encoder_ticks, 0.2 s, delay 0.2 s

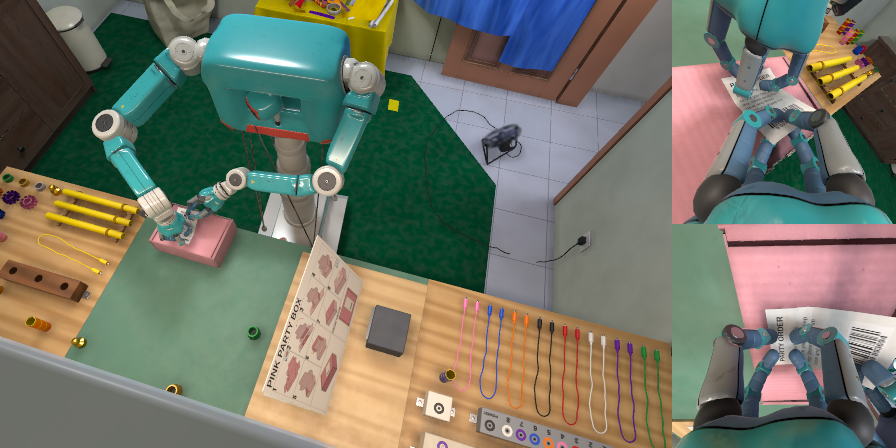R joints 58 47 -61 89 -108 86 102, 494 -247 86, 1 0 -100, -62 79 -1, 22, tips 0 -18 120, 17 0 120, 0 17 120, -17 0 120. L joints 55 0 -76 80 4 -41 -140, 418 -231 109, 50 -73 -47, 2 -53 85, 5, tips 0 9 122, 9 0 123, 0 -9 122, -9 0 123. Torso joints 475. Base. Camera 957 350 1253, -46 -8 -88, -19 98 1
2711,2586,1348,3057,824,3022,3207,22,0,-18,120,17,0,120,0,17,120,-17,0,120,2679,2042,1186,2963,2097,1579,450,5,0,9,122,9,0,123,0,-9,122,-9,0,123,475,0,0,2048

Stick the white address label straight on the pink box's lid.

2705,2582,1344,3049,826,3017,3201,35,0,-24,123,23,0,122,0,24,123,-25,0,123,2674,2045,1184,2979,2092,1566,453,4,0,9,123,8,0,123,0,-9,123,-10,0,122,475,0,0,2048
